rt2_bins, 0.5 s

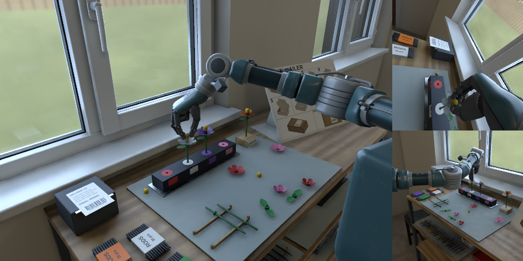R 666 62 958, 0 0 -100, 34 94 0, 9, tips 15 33 125, 24 57 126, 6 57 126, -10 41 61, -22 41 55. Base. Camera -43 375 1329, 82 -40 -42, -45 -89 -3

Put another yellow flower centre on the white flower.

0 128 128 128 128 128 128 207 127 124 128 128 133 128 128 134 128 128 128 128 128 128 128 128 128 128
